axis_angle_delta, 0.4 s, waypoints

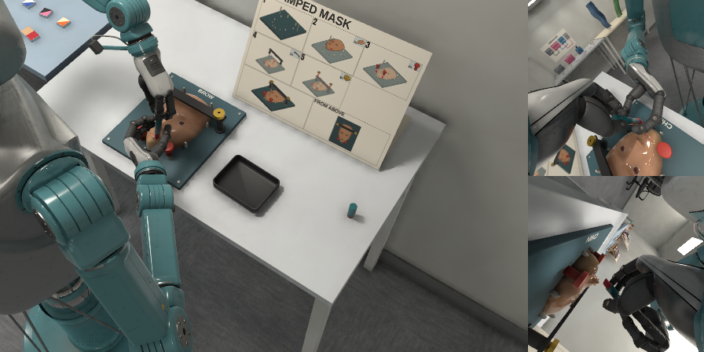R 350 -3 100, 92 37 -12, -38 93 0, 25, tips 15 27 125, 24 67 126, 6 67 125. L 358 -2 144, -11 -4 -99, 5 100 -4, 8, tips 15 -33 124, 24 -52 125, 7 -59 125. Base. Camera -46 -733 1154, 38 38 -84, 72 -69 2

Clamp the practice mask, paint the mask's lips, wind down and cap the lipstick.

right position: 0.0 0.0 0.0; rotation: -0.12 0.94 -0.32 0.2; gripper: 2.5; thumb: 0.0 0.0 0.0; index: 0.0 0.0 0.0; middle: 0.0 0.0 0.0
left position: -0.2 0.1 0.1; rotation: 0.30 -0.95 0.00 11.0; gripper: 0.0; thumb: 0.0 -0.9 -0.3; index: -0.1 0.3 -0.1; middle: 0.0 0.7 -0.3
base: 0.0 0.0 0.0
